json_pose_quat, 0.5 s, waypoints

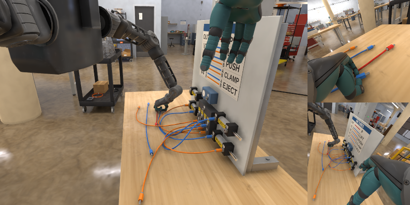R 511 -243 513, -17 7 -98, 39 92 0, 96, tips 15 -12 123, 21 106 124, 4 106 125, -13 107 122. L 241 573 -1, -1 28 -96, 100 5 0, 3, tips 17 -33 106, 18 -59 108, 7 -43 74, -10 -40 66. Base. Camera 478 -629 575, -22 90 -38, 97 24 0
{"right": {"position": [0.511, -0.243, 0.513], "rotation": [0.089, -0.198, -0.976, -0.017], "gripper": 0.096, "thumb": [0.015, -0.012, 0.123], "index": [0.021, 0.106, 0.124], "middle": [0.004, 0.106, 0.125], "ring": [-0.013, 0.107, 0.122]}, "left": {"position": [0.241, 0.573, -0.001], "rotation": [0.103, -0.683, -0.716, -0.097], "gripper": 0.003, "thumb": [0.017, -0.033, 0.106], "index": [0.018, -0.059, 0.108], "middle": [0.007, -0.043, 0.074], "ring": [-0.010, -0.040, 0.066]}, "base": [0.000, 0.000, 0.000]}

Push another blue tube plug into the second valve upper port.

{"right": {"position": [0.512, -0.243, 0.513]}, "left": {"position": [0.241, 0.572, -0.002], "rotation": [0.102, -0.683, -0.716, -0.098], "gripper": 0.000, "thumb": [0.018, -0.038, 0.104], "index": [0.019, -0.052, 0.105], "middle": [0.007, -0.043, 0.070], "ring": [-0.010, -0.041, 0.062]}}
